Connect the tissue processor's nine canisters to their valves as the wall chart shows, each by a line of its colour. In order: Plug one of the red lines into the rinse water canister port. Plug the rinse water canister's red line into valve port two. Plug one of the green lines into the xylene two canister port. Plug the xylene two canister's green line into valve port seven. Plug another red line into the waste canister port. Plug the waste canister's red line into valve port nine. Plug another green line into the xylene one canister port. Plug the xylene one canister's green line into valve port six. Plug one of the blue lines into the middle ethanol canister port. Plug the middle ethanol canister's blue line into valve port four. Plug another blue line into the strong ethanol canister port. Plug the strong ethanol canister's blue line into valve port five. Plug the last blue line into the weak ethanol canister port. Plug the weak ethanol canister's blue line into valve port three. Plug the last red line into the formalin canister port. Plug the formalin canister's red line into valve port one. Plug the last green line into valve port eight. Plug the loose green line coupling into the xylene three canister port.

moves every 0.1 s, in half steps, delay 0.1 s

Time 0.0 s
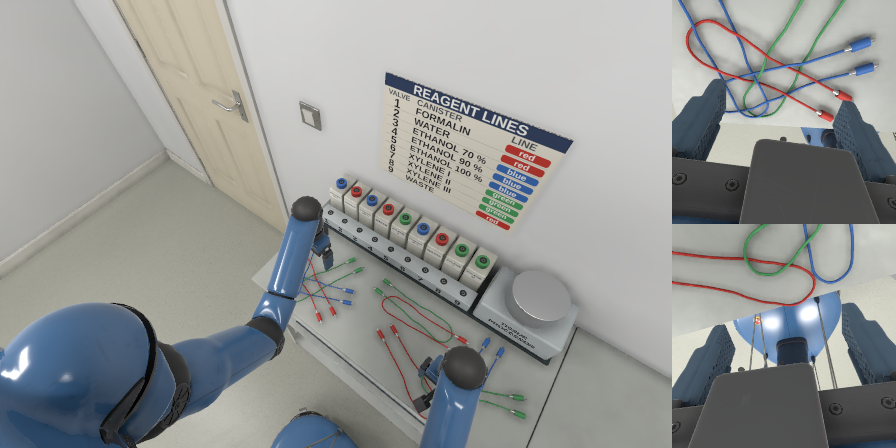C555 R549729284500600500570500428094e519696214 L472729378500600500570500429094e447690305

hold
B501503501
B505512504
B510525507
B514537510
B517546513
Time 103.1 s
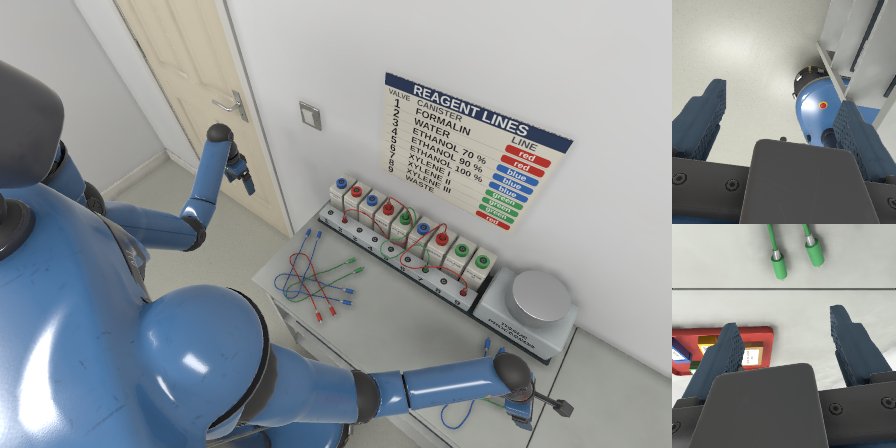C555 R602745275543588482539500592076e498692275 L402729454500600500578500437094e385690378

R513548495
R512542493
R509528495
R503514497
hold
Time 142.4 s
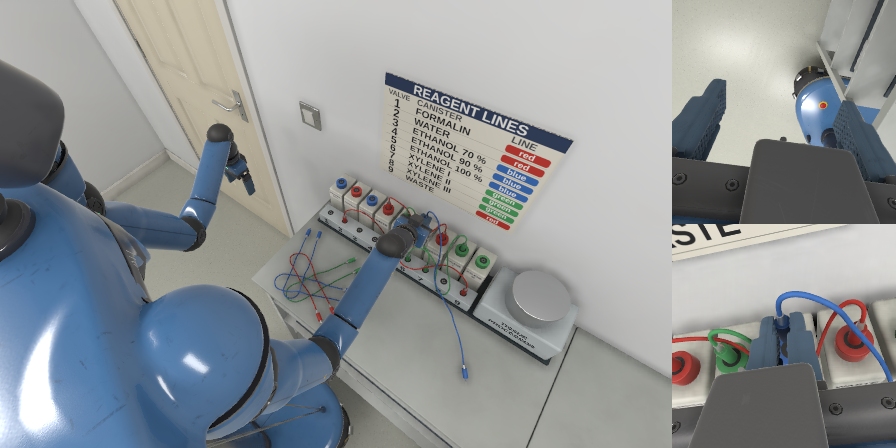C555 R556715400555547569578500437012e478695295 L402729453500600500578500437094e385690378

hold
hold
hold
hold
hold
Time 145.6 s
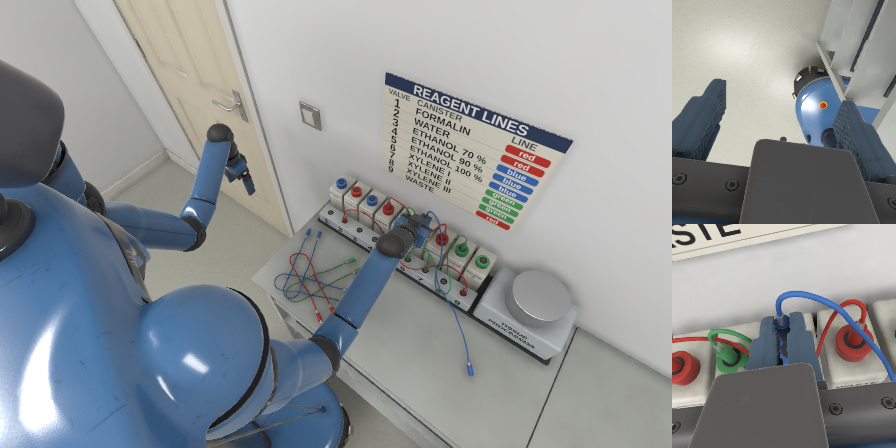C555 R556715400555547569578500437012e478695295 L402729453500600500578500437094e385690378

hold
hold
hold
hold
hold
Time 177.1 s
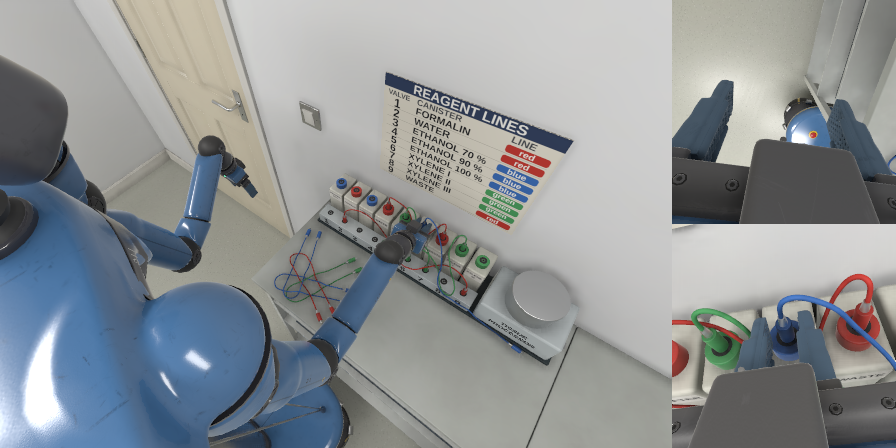C555 R553721397555546569578500438034e475696291 L409724444520595526578500437068e381698356

R448490432 L547462436549500459466
R443488421499500503500 L536470453540500469500
R449488412495500504500 L525480470527500480500
R470492405489500506500 L514490486513500489500
R491496399486502509500
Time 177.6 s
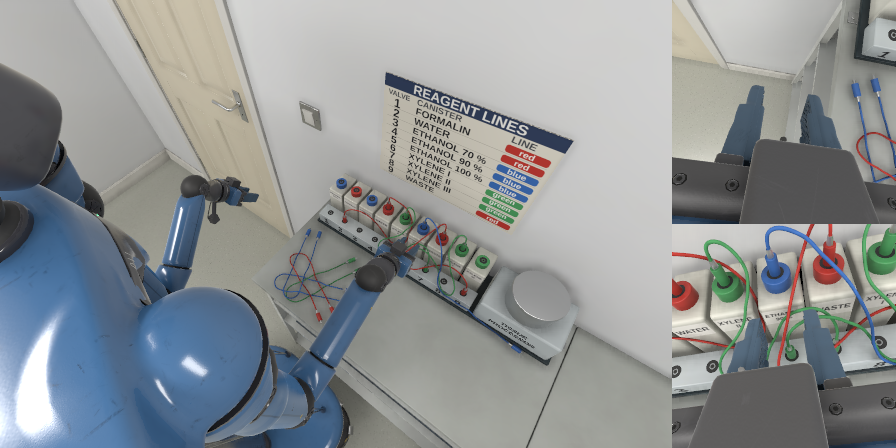C555 R541718374554550568578500438034e461700271 L417717433541575552578501438034e375699329

R504500394486502514500
R512500392482500515500 L500502500
R516500392482500515500
R514500393482500515500
R513502400483500512500
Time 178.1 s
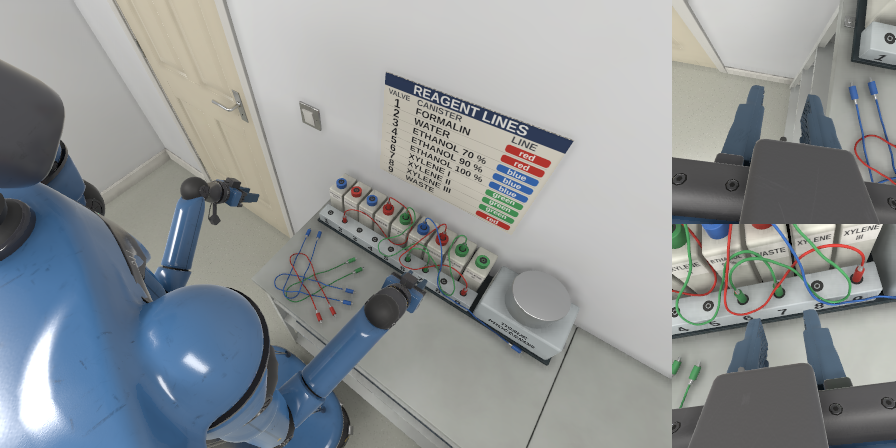C555 R543717345547566559578501437034e453699265 L417717433542574552578500438034e375699329

R513500412485500512500
R510502435486500509500
R508502457491500505500
R504502477495500504500
hold
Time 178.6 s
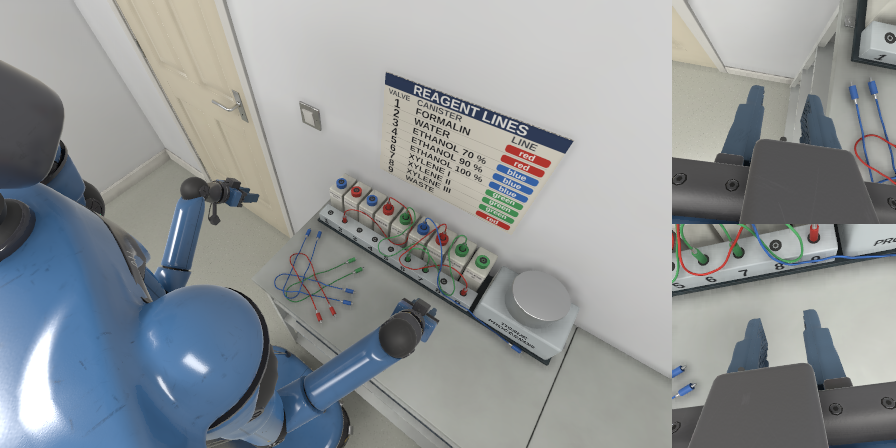C555 R545717330542574553578500438034e452699267 L417717433541574552578500438034e375699329

R500500500
hold
B500499500
B500492500
B500479500
B501466500
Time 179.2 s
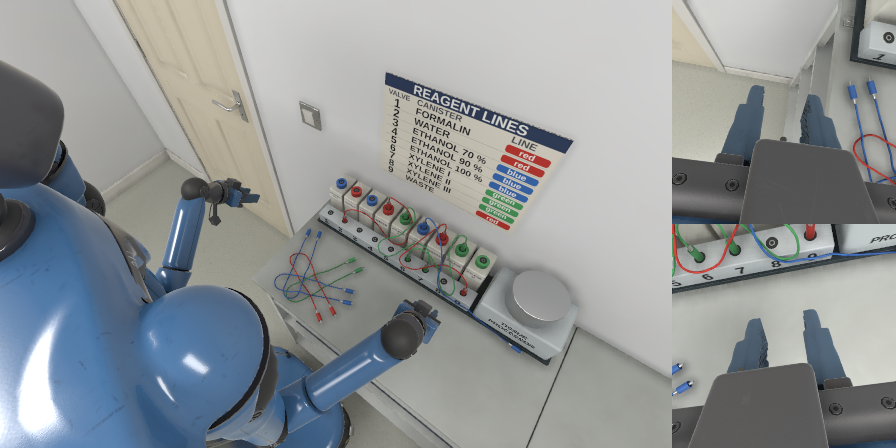C555 R547716328542574552578499437034e455699264 L419718432542574552578500438034e378699326

B501459500
B501459500
B501466500
B501479500
hold
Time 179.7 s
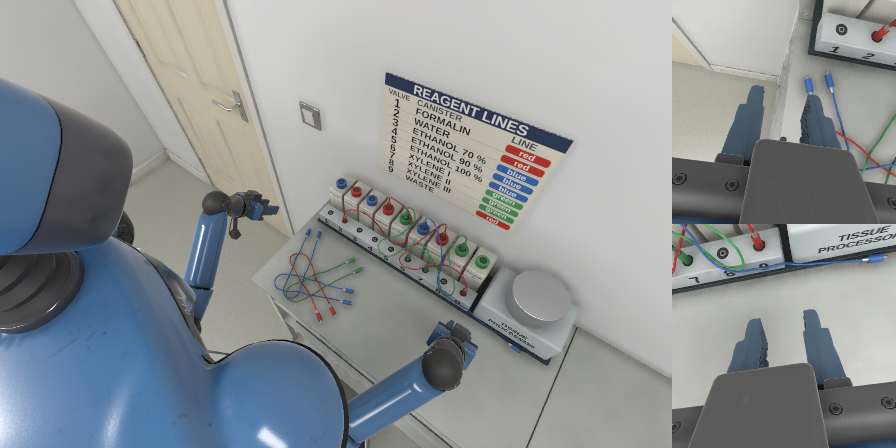C555 R565718315541574553578501437034e469699254 L437716418541574553578501438034e391699316

hold
hold
hold
hold
hold
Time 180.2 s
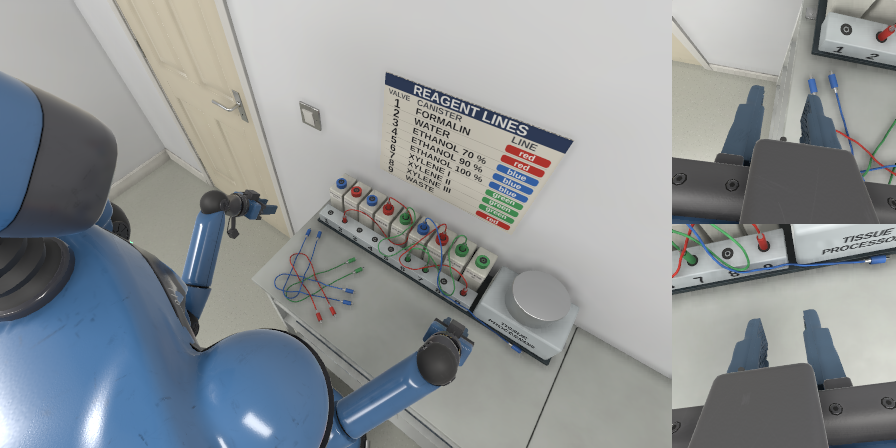C555 R562717317542574552578500438034e470699253 L434717420542574552578500438034e392699315

hold
hold
hold
hold
R513508495492490495500
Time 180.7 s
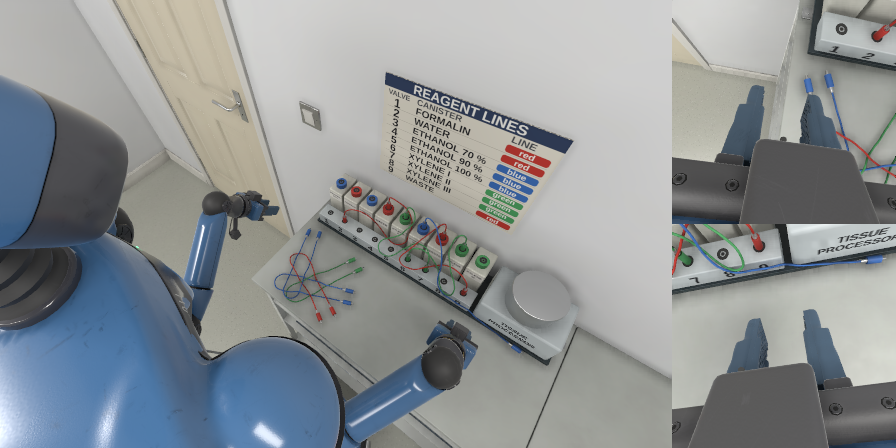C555 R563717316542574552578500438034e470699253 L435717419541574552578500438034e393699315

R533522490483478489500
R552534485474464482500
R562542484466452476500
R568548482461446476500
R570548481459442475500
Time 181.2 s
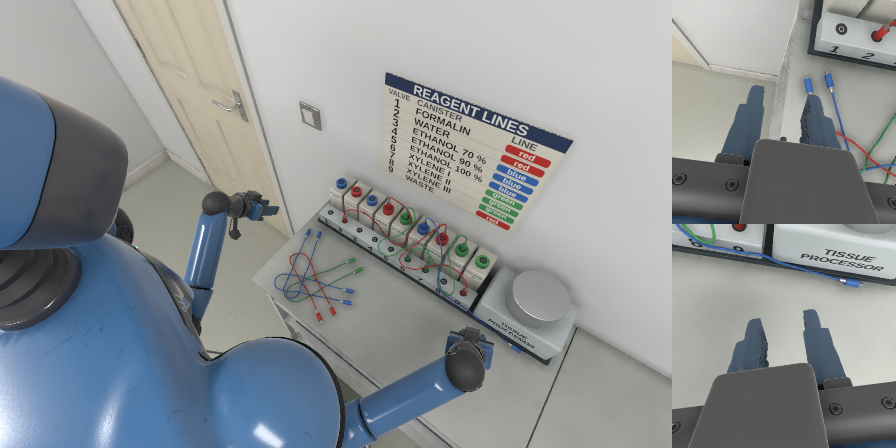C555 R577727312537580547592473473034e482700258 L435717419541574552578500438034e393699315

R573548480460440476500
R573550478462438478500
R573550478462436478500
R573550478463436479500
R571548485466438483500
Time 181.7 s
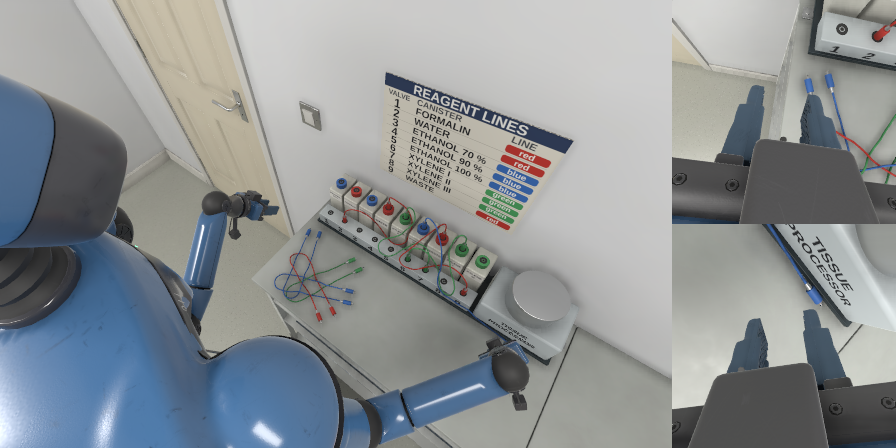C555 R597741307530588536580456540034e503696264 L435717419541574552578500438034e393699315

R565544491471446485500
R556540507481464490500
R545536524490480495500
R532530531
R522522526
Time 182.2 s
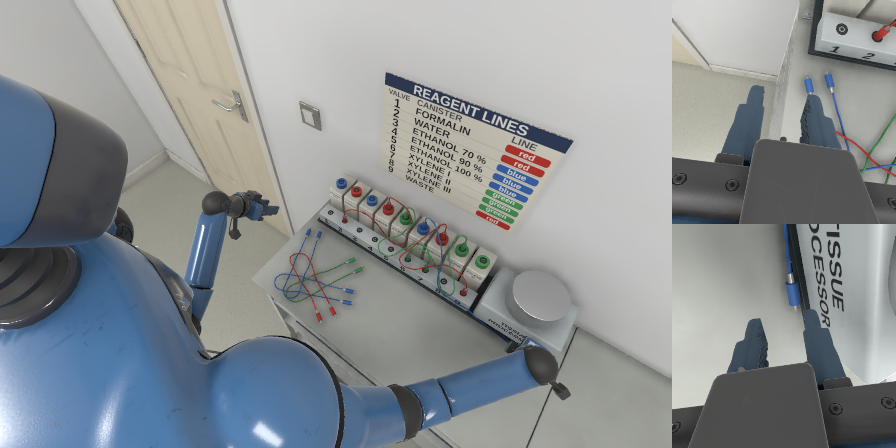C555 R611752310526591531561459568034e520689269 L435717419541574552578500438034e393699315

R510512516499500498500
hold
R500498500
hold
R500502500500500500487
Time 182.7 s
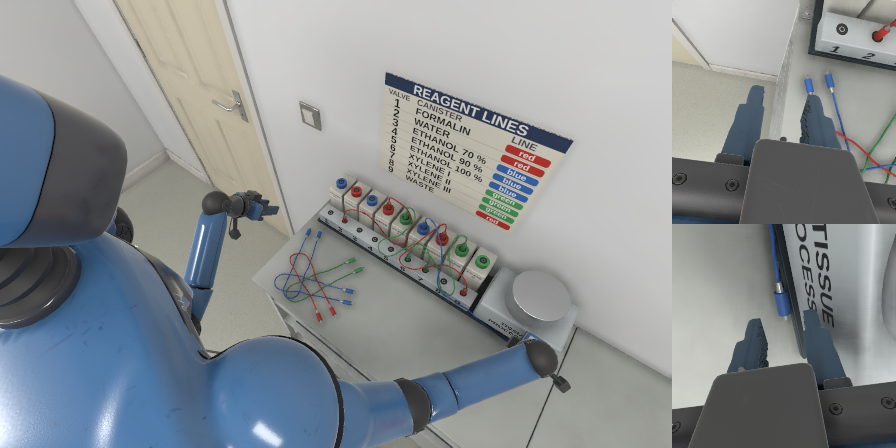C555 R613753312527591530560459569034e521688271 L435717419541574552578500438034e393699315

R502514506
R505526513
R507532514
R506530511
R503528508
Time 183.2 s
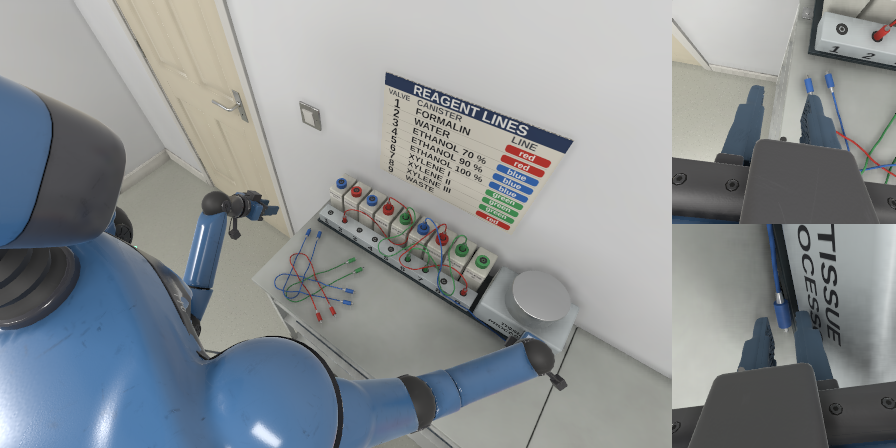C555 R614760315527591530560459569021e525686272 L435717419541574552578500438034e393699315

R502520506
R503520503
R503520503
R499516498499500503500
R494508494497500503500
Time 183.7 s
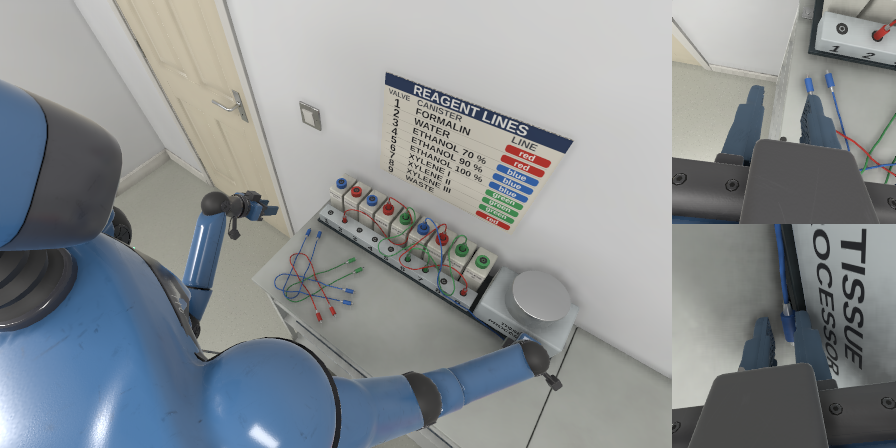C555 R614764315526591531560460569021e527684273 L435717419541574552578500438034e393699315

R489504487493502505500
R485504482492500507500
R483506483489500510500
R481510483484500514500
R479510484481500518500
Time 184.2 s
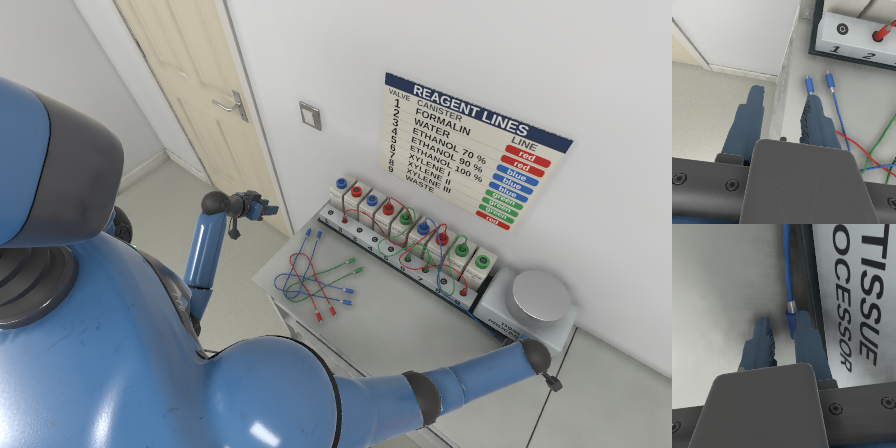C555 R611764312522595524562468571021e526685273 L435717419542574552578500438034e393699315

R476510481481500518500
R469512473483500517500
R460510466485500516500
R458510466486500514500
R473498472489500510507
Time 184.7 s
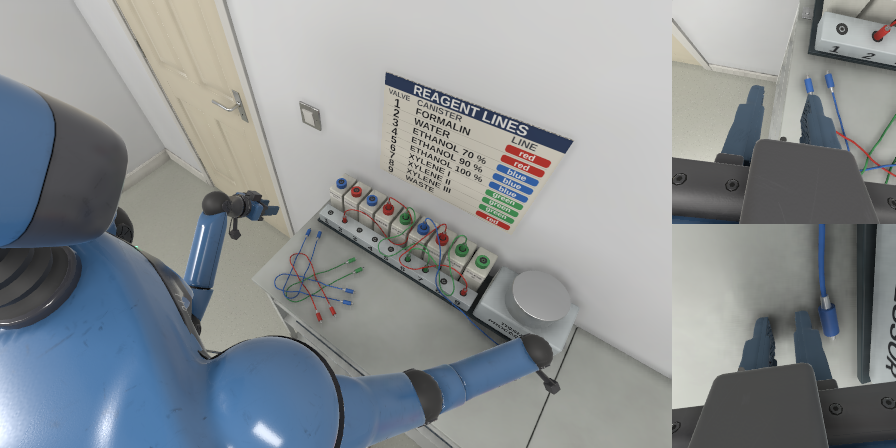C555 R603765304508599508566489575021e526685274 L435717419541575552578500438034e393699315

R486478486491500505500
R497464499491500499510
R501466504482500485500
R501474502469502473500
R499478503463502469500
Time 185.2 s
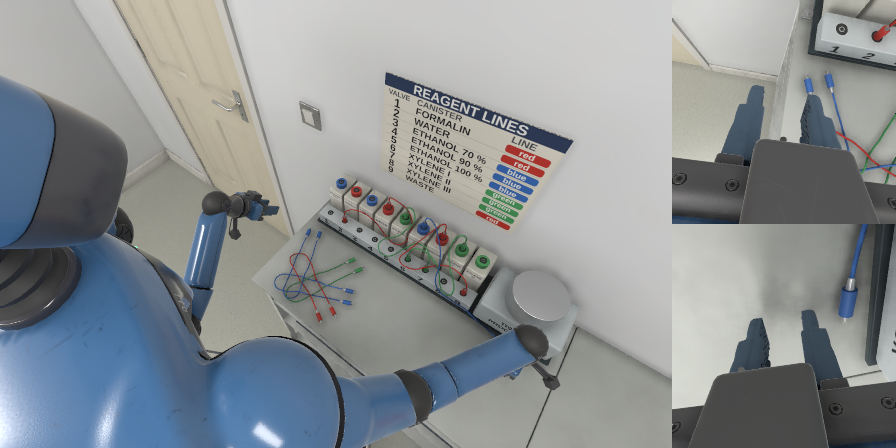C555 R602759303513599496566495575031e523687274 L435717419541574552578500438034e393699315

R501478502463502469503
R500482500469502473500
R500488500478500480500
R500494500488500491500
hold
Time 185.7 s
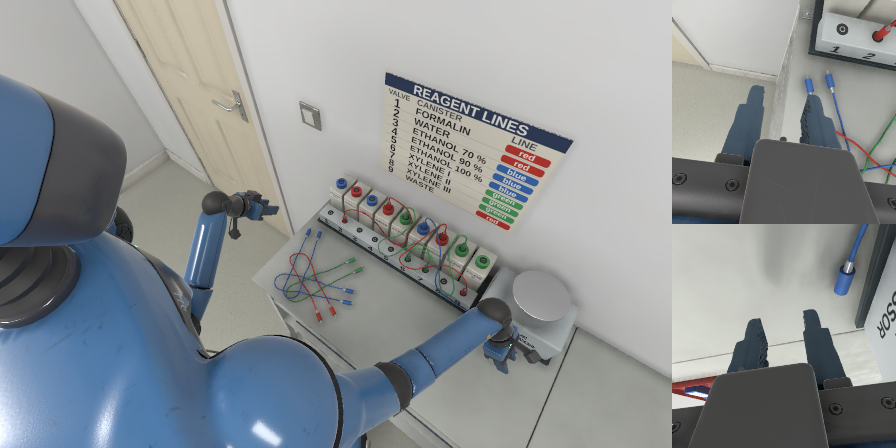C555 R601754303535589470566500575034e514690279 L435717419541574552578500438034e393699315

R502500499500500500500
hold
R500500500502500499497
R505502507511500500497
R512506515524502502500
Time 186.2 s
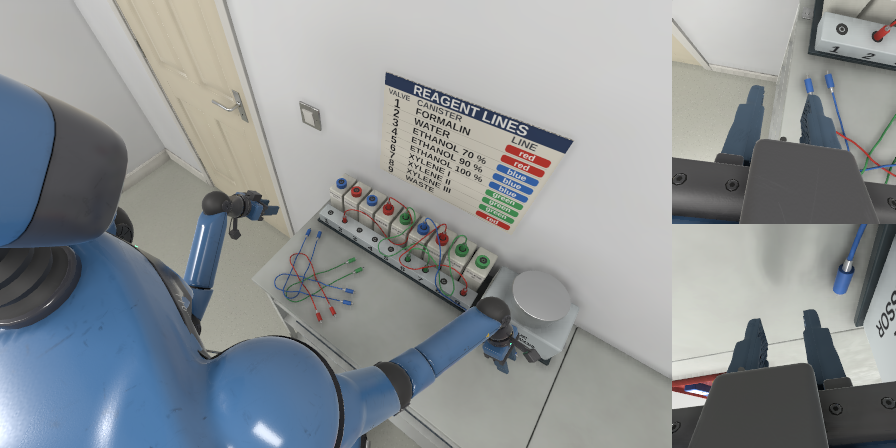C555 R602755304535589472566498575033e514690279 L435717419541574552578500438034e393699315

R519510523537502503495
R521512529544502505489
R524512530549502506500
R524512532549502506500
R520512527543500506500
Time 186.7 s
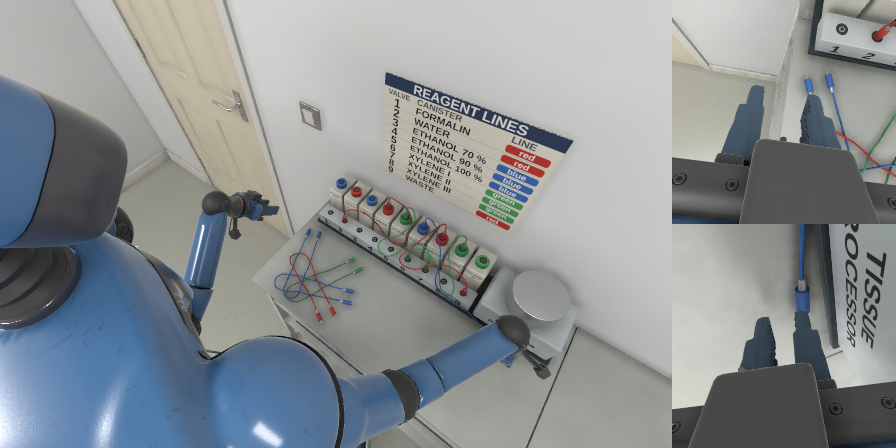C555 R608758311531595509568471567020e518689274 L435717419541574552578500438034e393699315

R516514520532500505500
R511516513520502503500
R505518507
R501522504502500499500
R501520502
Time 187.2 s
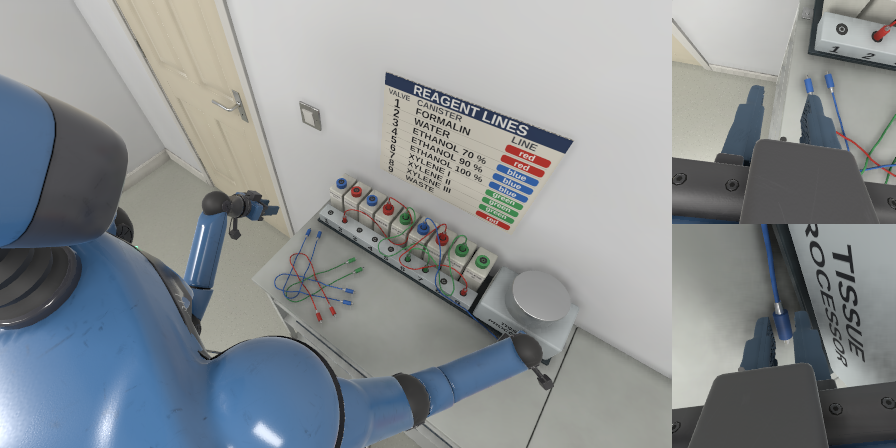C555 R611762314528593524570463561020e521688273 L435717419541574552578500438034e393699315

R495512493497500503500
R488504485493500509500
R485502482489500510500
R483502483486500509500
R484502486481502507500
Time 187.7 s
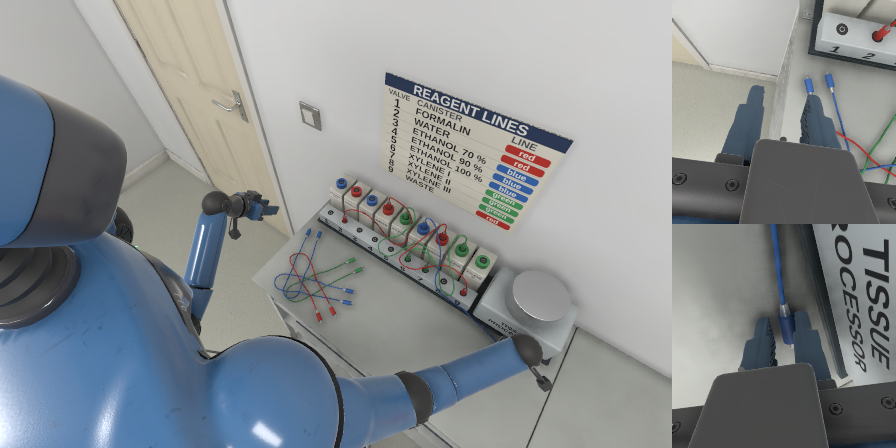C555 R608764311523596518572471564020e523687274 L435717419541574552578500438034e393699315

R484504486478504504500
R484504486476504504500
R487502488477502502500
R487500488477504500500
R485498488476506498500
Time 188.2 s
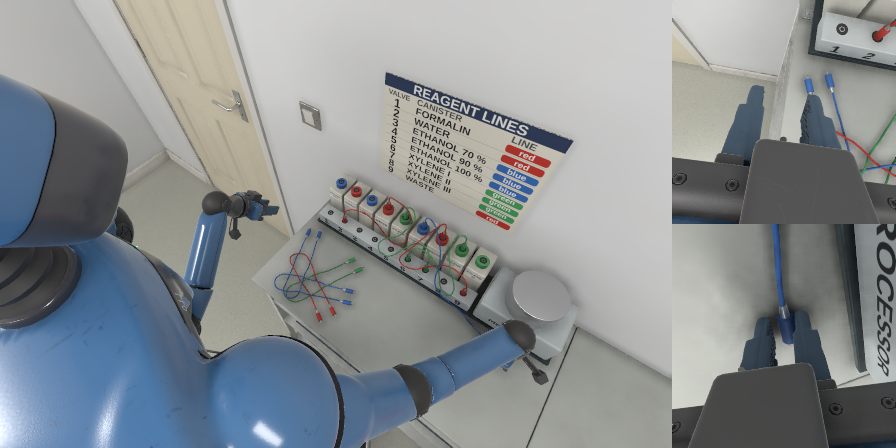C555 R604765308521598496575487565020e522686277 L435717419541575552578500438034e393699315

R484498486475508496500
R484498486475510494500
R484498486474510492500
R485496488475508490500
R485498488478508491500
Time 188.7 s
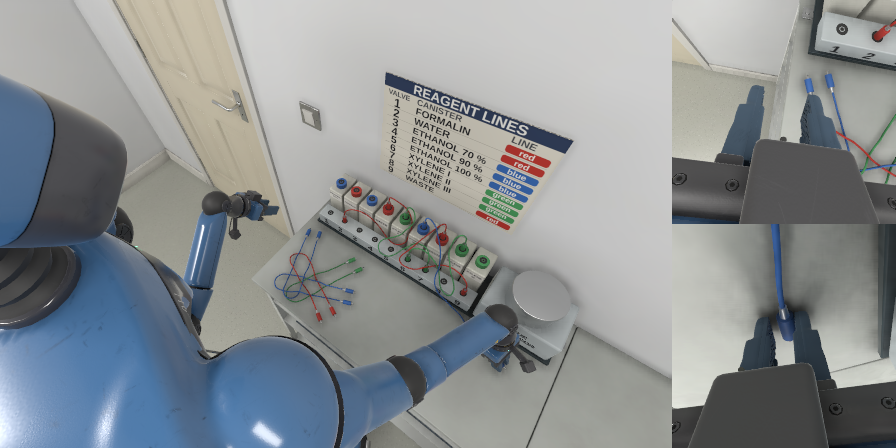C555 R601764305524593474579497561020e521686281 L435717419541574552578500438034e393699315

R487498488480508492500
R493498492487504494500
hold
hold
hold
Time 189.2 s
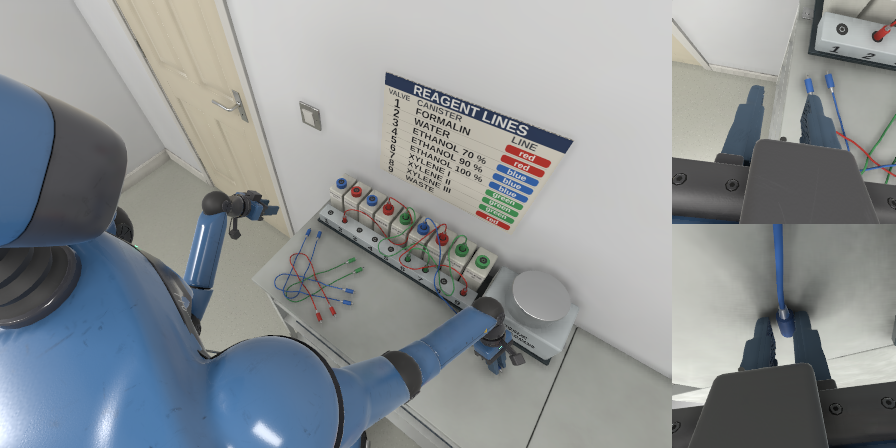C555 R598764303528588462581499558020e519686284 L435717419541574552578500438034e393699315

hold
R496500506
R493500511500502500480
R495502508
R501502504
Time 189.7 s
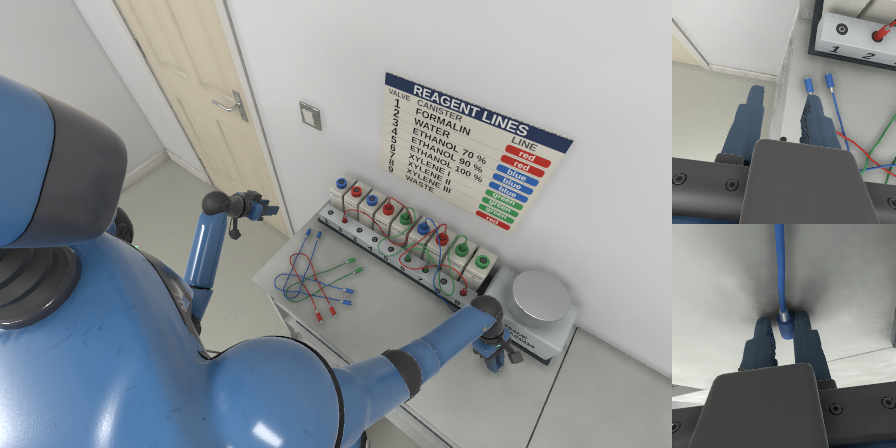C555 R597765304528588462582500558020e519686285 L435717419541574552578500438034e393699315

R503502501
hold
hold
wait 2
R500502500501498502510
R500502500501498502506
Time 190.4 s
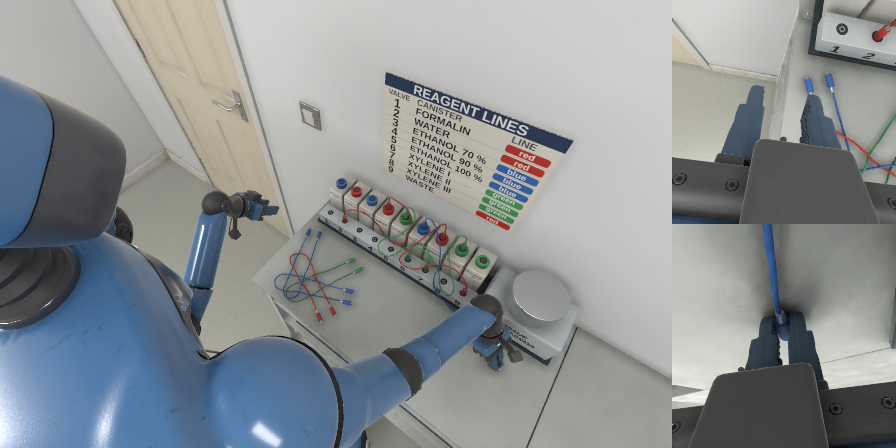C555 R598765305528588462582500558012e520685285 L435717419541574552578500438034e393699315

R500502500500500500500
hold
R498500501
R497498503
R498500505500500500482
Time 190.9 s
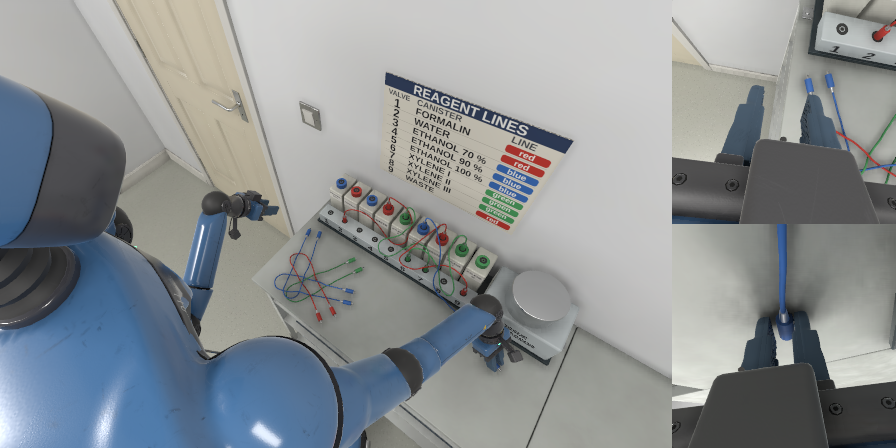C555 R597765305527588462581500558018e519686285 L435717419541574552578500438034e393699315

hold
R499502503
hold
hold
R500482500508504497500
